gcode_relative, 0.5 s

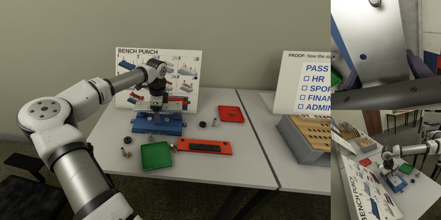R 780 81 45, 1 -1 -100, 100 -2 1, 74. Base. Head 5 40. Camera 255 7 515, 76 6 -64, 8 -100 0

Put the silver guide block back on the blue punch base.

G91 G1 X0.2 Y-0.1 Z29.6 A-3.2 B0.0 C-0.4 S73.8
